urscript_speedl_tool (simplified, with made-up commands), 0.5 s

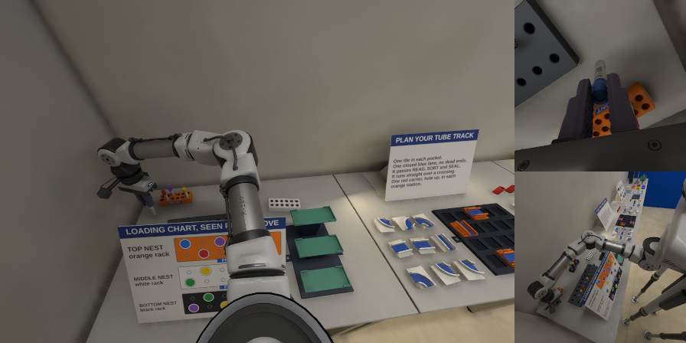R -401 526 410, -1 100 -2, -97 0 24, 15. Base. Camera 1465, 0 67 74, 100 0 0

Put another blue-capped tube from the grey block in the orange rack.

speedl(in_tool([-0.169, 0.084, 0.031, -0.01, 0.01, -0.64]), a=5)
rq_move(230)
set_base([0.000, 0.000, 0.000])
